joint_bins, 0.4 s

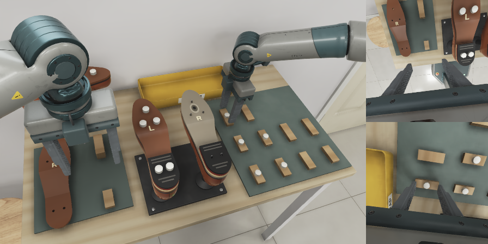R joints 106 11 -118 84 -71 68 -35, 651 -19 44, 0 0 -100, -98 -18 0, 60. L joints 149 72 -119 132 -59 99 -112, 369 373 257, 0 -1 -100, 18 -98 1, 83. Torso joints 604. Base. Camera 77 268 736, 61 -14 -78, -14 -99 7

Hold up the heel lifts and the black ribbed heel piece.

144 130 139 140 137 141 88 153 128 128 128 128 128 128 128 166 128 128 128 128
